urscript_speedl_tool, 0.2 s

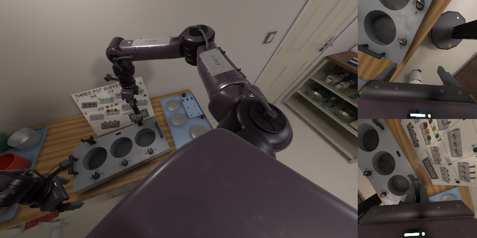R -260 497 457, -16 99 -2, -2 1 100, 11. L -413 546 28, 1 100 0, 76 0 -64, 110. Base. Head -49 55. Camera 760, 0 82 57, 100 0 0

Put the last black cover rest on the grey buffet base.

speedl(in_tool([0.217, -0.161, 0.047, 0.14, 0.04, -0.82]), a=5) # right
rq_move(255) # right
speedl(in_tool([-0.002, 0.000, 0.000, 0.00, 0.00, 0.00]), a=5) # left
rq_move(0) # left
set_base([0.000, 0.000, 0.00])
set_head([0.00, 0.00])
